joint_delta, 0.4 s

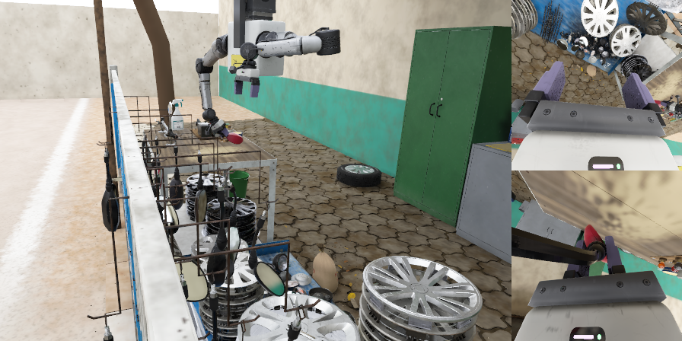R joints -20 72 -69 93 84 -36 -11, -81 -453 1008, -55 28 -79, 17 -89 -43, 28. L joints 16 93 -24 136 83 -79 -127, 328 398 1396, 8 -2 -100, 11 -99 3, 94. Torso joints 742. Base. Camera 1296 1820 1584, -56 -77 -30, -81 58 2

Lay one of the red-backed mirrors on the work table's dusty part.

R523398502334558433376472 B500500500
